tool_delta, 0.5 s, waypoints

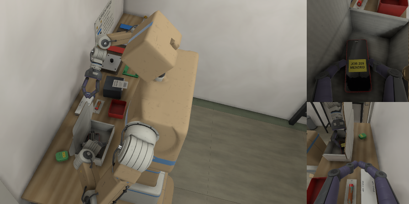R -217 1077 924, -16 64 -75, -98 0 21, 0, tips 0 -6 145, 0 7 146. L -165 1222 715, -8 80 59, 99 -1 14, 54, tips 0 34 146, 0 -36 146. Base. Camera 1242, 10 76 65, 99 -13 0

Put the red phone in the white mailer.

R500500500500500500500t500503499i500496498 L501500498500500500507t500504500i500496500
